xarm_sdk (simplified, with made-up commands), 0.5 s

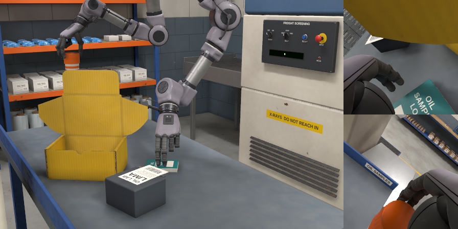R 360 -240 310, 0 0 -100, 90 44 0, 59, tips 14 10 124, 24 83 125, 5 85 125, -12 43 55, -28 40 51. L 34 362 41, 0 0 -100, -21 -98 0, 85, tips 15 4 124, 25 -97 126, 5 -96 125, -11 -40 66, -27 -38 60. Base. Camera 176 1580 505, -14 -96 -26, -99 14 -1
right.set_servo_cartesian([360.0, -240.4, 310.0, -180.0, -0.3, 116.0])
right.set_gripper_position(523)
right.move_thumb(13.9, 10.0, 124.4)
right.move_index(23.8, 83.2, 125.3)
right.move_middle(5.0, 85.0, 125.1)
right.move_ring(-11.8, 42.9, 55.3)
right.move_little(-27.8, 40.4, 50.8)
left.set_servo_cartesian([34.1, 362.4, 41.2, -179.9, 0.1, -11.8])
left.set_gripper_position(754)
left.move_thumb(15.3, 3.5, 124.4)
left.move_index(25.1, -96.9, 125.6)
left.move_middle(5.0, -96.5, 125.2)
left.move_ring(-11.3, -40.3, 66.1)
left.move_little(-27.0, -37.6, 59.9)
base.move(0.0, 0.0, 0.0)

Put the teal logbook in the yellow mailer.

right.set_servo_cartesian([360.2, -240.5, 310.4, -180.0, -0.2, 116.0])
right.set_gripper_position(385)
right.move_thumb(18.0, 49.0, 115.3)
right.move_index(21.9, 64.2, 123.3)
right.move_middle(5.0, 65.0, 120.1)
right.move_ring(-11.6, 42.6, 55.6)
right.move_little(-27.6, 40.5, 50.9)
left.set_servo_cartesian([34.8, 361.8, 14.5, -180.3, 0.3, -12.3])
left.set_gripper_position(589)
left.move_thumb(15.4, -6.5, 124.3)
left.move_index(24.6, -88.3, 125.5)
left.move_middle(5.0, -86.6, 125.1)
left.move_ring(-11.3, -40.3, 66.5)
left.move_little(-27.0, -37.6, 60.0)
base.move(-0.3, 0.2, 0.0)
